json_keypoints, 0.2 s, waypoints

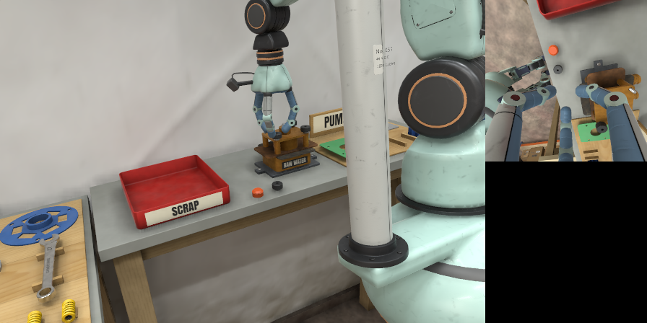R 325 125 144, -1 0 -100, 74 -67 -1, 34, tips 0 -25 146, 22 12 146, -22 12 147. Base. Camera -411 515 408, 86 -35 -38, -41 -91 -9
{"arm": {"points": [326.0, 124.4, 264.1, 304.7, 143.2, 144.4, 344.9, 106.6, 143.8], "thumb": [0.0, -25.4, 146.2], "index": [21.8, 12.2, 146.2], "middle": [-21.9, 12.4, 146.9]}, "base": [0.0, 0.0, 0.000]}

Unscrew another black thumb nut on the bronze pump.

{"arm": {"points": [340.5, 117.0, 267.1, 329.0, 142.4, 147.2, 349.1, 91.8, 147.0], "thumb": [0.0, -26.1, 146.5], "index": [21.9, 12.3, 146.2], "middle": [-21.8, 12.4, 147.0]}, "base": [0.0, -0.1, 0.000]}
